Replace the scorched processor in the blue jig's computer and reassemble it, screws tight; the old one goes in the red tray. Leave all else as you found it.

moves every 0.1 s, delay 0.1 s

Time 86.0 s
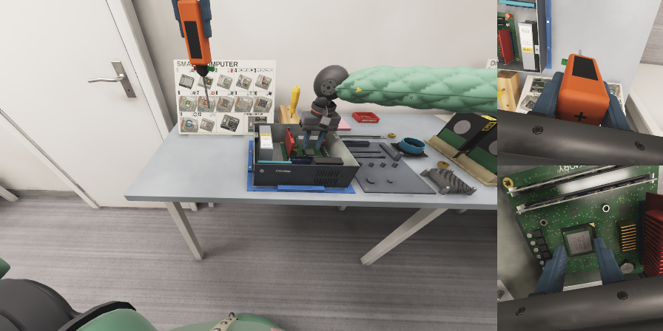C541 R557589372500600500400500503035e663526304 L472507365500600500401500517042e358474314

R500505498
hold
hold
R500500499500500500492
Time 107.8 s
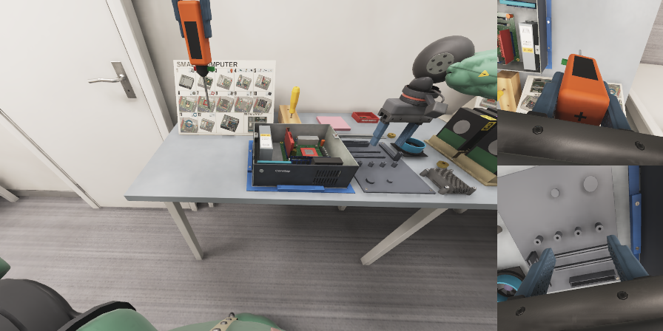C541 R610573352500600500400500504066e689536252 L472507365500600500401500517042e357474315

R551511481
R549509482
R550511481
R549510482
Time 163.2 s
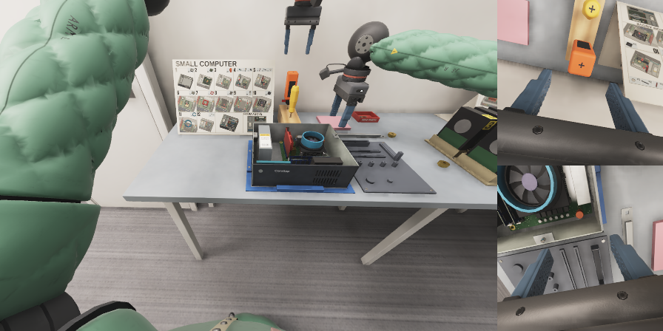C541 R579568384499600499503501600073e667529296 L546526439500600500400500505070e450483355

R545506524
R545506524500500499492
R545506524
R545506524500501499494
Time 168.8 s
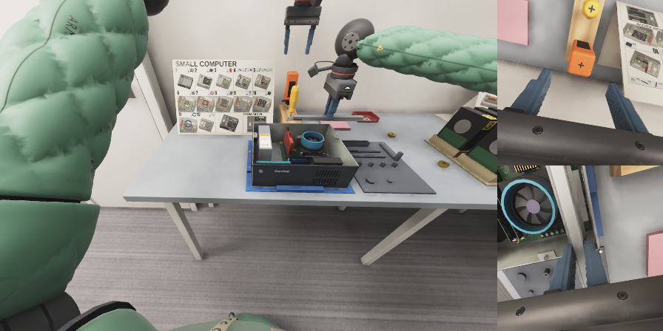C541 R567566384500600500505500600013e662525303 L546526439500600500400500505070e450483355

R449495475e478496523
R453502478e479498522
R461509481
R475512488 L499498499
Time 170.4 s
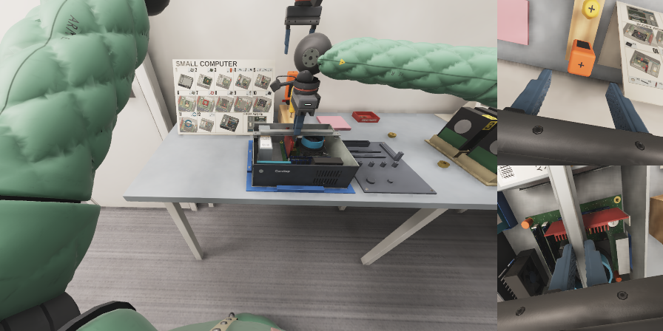C541 R540573372500600500504500600013e651524315 L547525439500600500400500505070e450483355

hold
hold
R499501499
R499504499
R499507499
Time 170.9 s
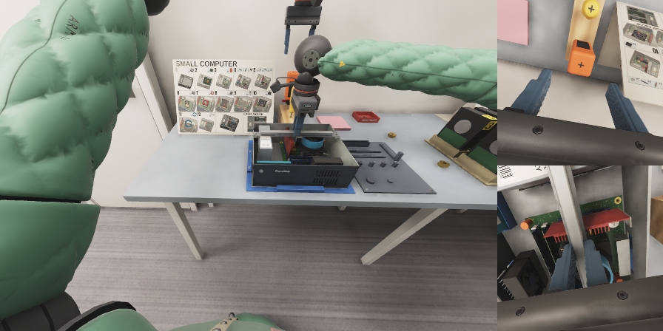C541 R540573372500600500504500600013e652525315 L547525439500600500400500505070e450483355

R499509499
R499512499
R499513499
R499509499
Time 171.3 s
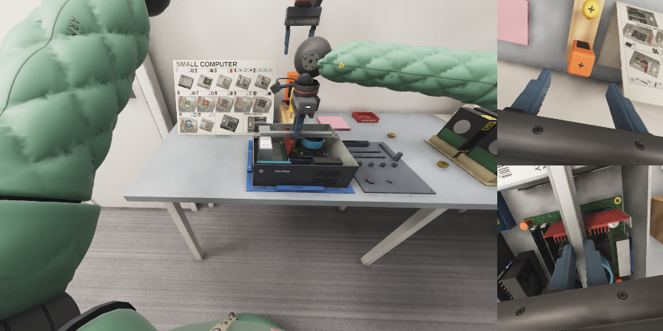C541 R540574372500600500504500600013e652525315 L547525439500600500400500505070e451483356

R499504499
R499499499
R499495499
R499494499
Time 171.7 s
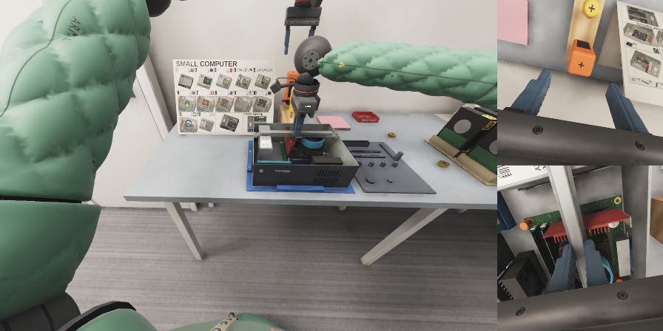C541 R540573372500600500504500600013e651525315 L547526439500600500400500505070e451483355

hold
hold
hold
R499495499
R499497499500500500521e498500502
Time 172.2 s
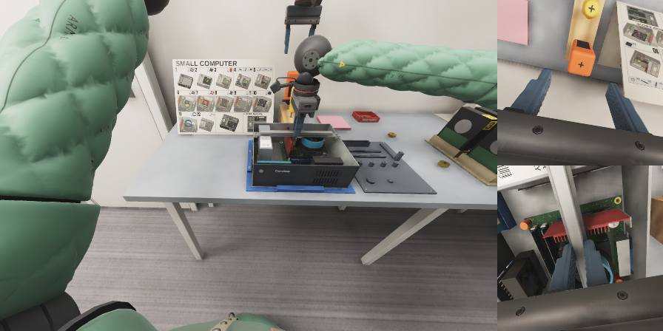C541 R540573371500600500504500600013e651525315 L547525439500600500400500505070e450482355

hold
hold
hold
hold
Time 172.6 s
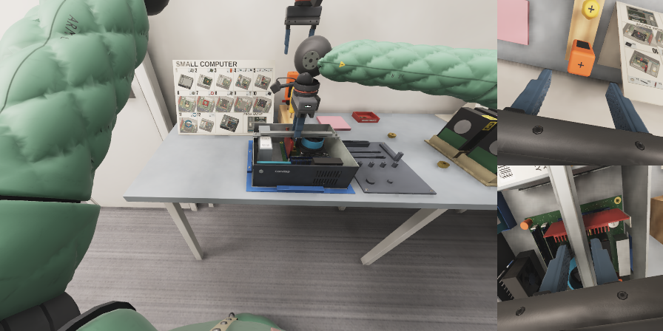C541 R540573372500600500504500600034e652524314 L547525439500600500400500505070e450483355

R499500499
hold
hold
hold
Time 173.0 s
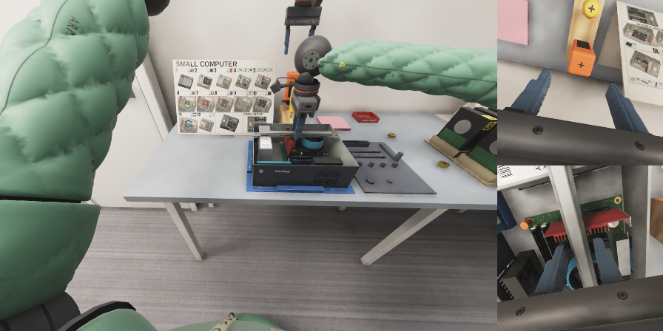C541 R540573372500600500504500600034e652524314 L547526439500600500400500505070e450483355

R499492499
R499484499
R501471499
R505461497500500499509
R517457493
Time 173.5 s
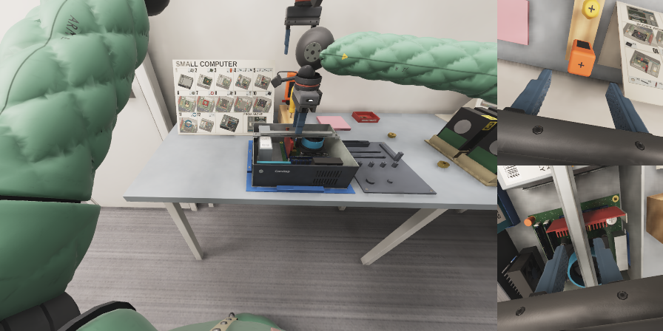C541 R540568372500600500504500600034e651522314 L547526439500600500400500505070e450483355

R530460488500500500521e518490477
R541468485e526496469
R547474483500500500512e529501466
R548479483e529506466
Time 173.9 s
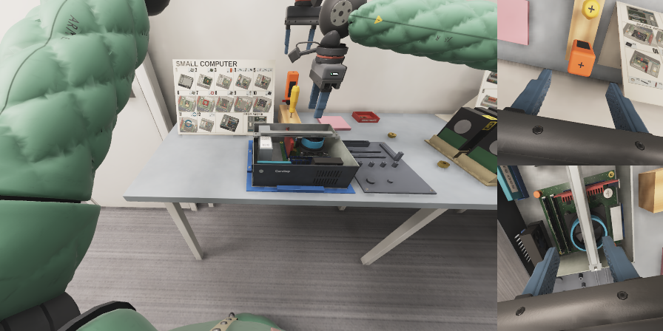C541 R552552368500600500504500600055e658516304 L547525439500600500400500505070e451483355

R546481484500500499510e526506467
R544482484e525508467
R540483485500500500503e521508470
R530487488
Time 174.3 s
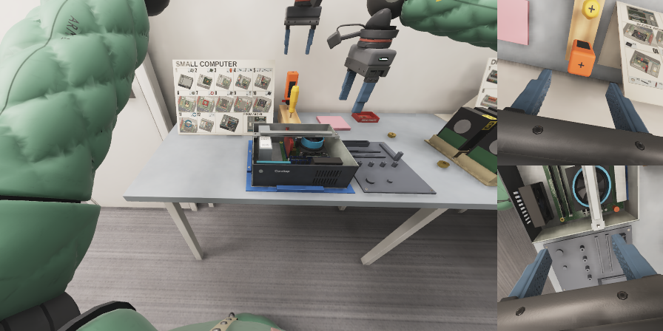C541 R571544361500600500504500600077e670518289 L546526439500600500400500505070e450483356

R518491493
R507495497
hold
R499499499
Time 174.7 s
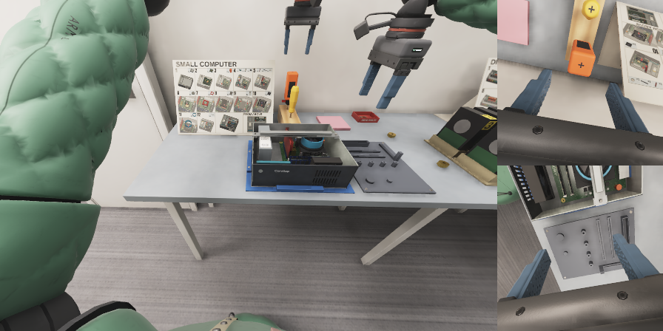C541 R580541358499600500504500600080e674519282 L546525439500600500400500505070e450483356

hold
hold
hold
hold
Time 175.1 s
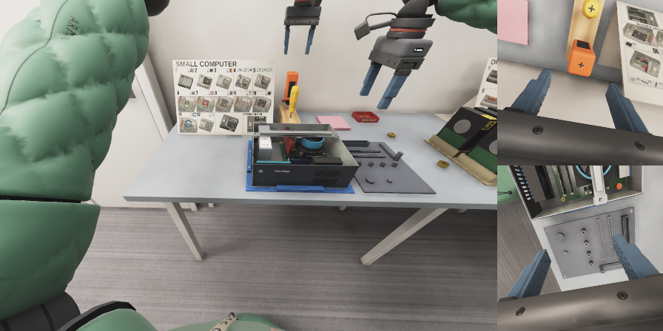C541 R581541358500600500504500600080e674519281 L546525439500600500400500505070e450483356

hold
hold
hold
hold
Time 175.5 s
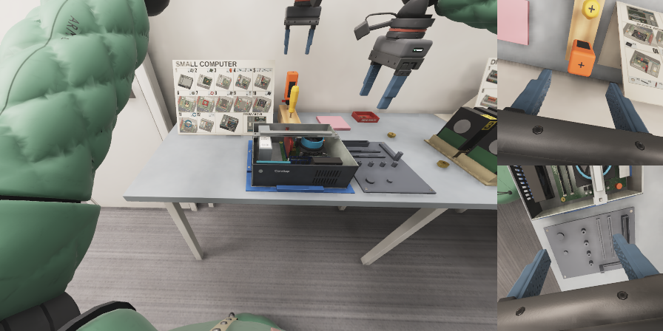C541 R580541358500600500504500600080e674519281 L546525439500600500400500505070e450483356

hold
hold
hold
hold
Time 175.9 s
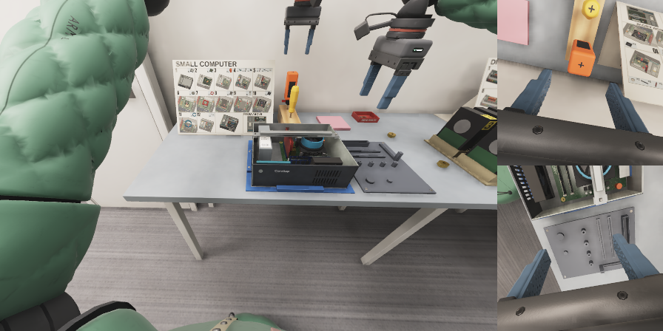C541 R580541358500600500504500600080e674519281 L546525439500600500400500505070e450483356

done
